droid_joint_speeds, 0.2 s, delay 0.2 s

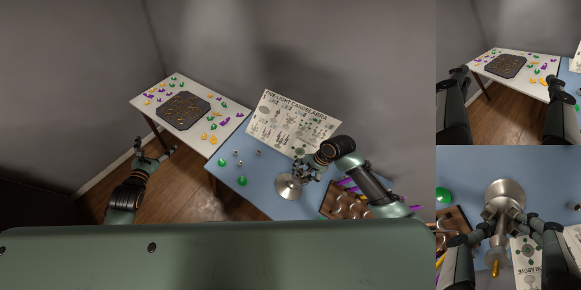R joints -13 49 117 48 -95 -20, 361 -393 931, 1 0 -100, 77 64 1, 34, tips 0 -29 145, 12 20 146, -12 26 146. L joints -36 13 136 0 -24 91, 452 243 1062, 96 -8 -25, -12 -98 -17, 126, tips 0 75 145, 12 -74 147, -12 -74 147. Torso joints 819. Base. Camera 121 -3 1567, 54 -1 -84, -2 -100 0

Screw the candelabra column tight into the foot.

[0.00, 0.06, -0.03, 0.05, 0.03, 1.93, 0.89, 0.000, 0.012, 0.000, 0.000, -0.009, -0.003, 0.000, -0.010, -0.002, 0.00, 0.01, 0.00, -0.01, 0.00, 0.02, 0.00, 0.000, 0.000, 0.000, 0.000, 0.000, 0.000, 0.000, 0.000, 0.000, 0.000, 0.000, 0.000, 0.00]
